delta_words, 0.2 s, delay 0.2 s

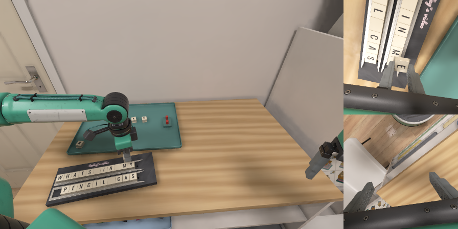R 361 326 187, 0 100 0, -91 0 42, 110. L -160 483 388, -1 100 1, -32 -1 95, 25. Base. Head 25 38. Camera 556, 0 61 79, 100 0 0

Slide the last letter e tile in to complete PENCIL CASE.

R right 1 tipaway 0 L right 80 down 7 near 47 cw 6 close 25 B500500500 E499500
